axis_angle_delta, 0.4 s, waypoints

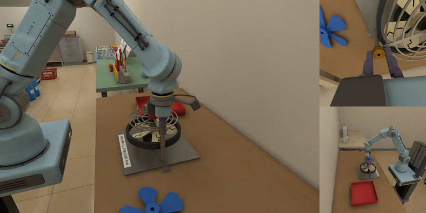R 505 -180 142, 1 1 -100, 23 97 1, 26. Base. Camera 356 -621 429, 28 87 -41, 95 -31 -2

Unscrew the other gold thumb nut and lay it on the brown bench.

position: 0.3 0.1 0.0; rotation: 0.00 0.00 1.00 13.5; gripper: 1.6
base: 0.0 0.0 0.0
